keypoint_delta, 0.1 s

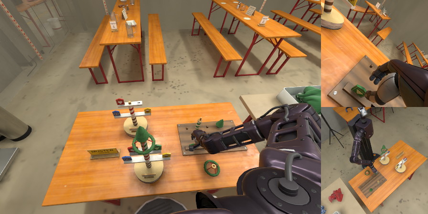R 188 686 326, 0 100 0, -9 0 100, 22, tips 13 22 104, 20 57 106, 5 57 105, -9 34 55, -18 33 50. Base. Head -20 50. Camera 797, 0 77 64, 100 0 0

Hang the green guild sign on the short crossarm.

R500513500500499504501499495t500500500i499500500m500500500r500500500l500500499 B500500500 E500500
